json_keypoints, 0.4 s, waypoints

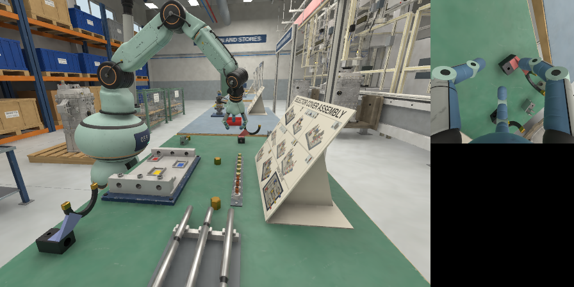R 529 100 909, -6 46 -89, 81 54 23, 59, tips 0 -38 147, 33 19 147, -33 19 147. Base. Camera 578 -910 1120, -14 95 -29, 99 14 -2
{"arm": {"points": [536.5, 45.1, 1015.6, 497.3, 78.7, 900.2, 561.5, 121.9, 918.4], "thumb": [0.0, -38.1, 146.6], "index": [32.6, 18.6, 146.7], "middle": [-32.6, 18.7, 146.7]}, "base": [0.0, 0.0, 0.000]}

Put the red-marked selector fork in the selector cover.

{"arm": {"points": [536.3, 44.5, 1015.8, 497.0, 78.1, 900.4, 561.4, 121.4, 918.6], "thumb": [0.0, -38.4, 146.6], "index": [32.9, 18.7, 146.8], "middle": [-32.9, 18.8, 146.8]}, "base": [4.1, 5.7, 0.002]}
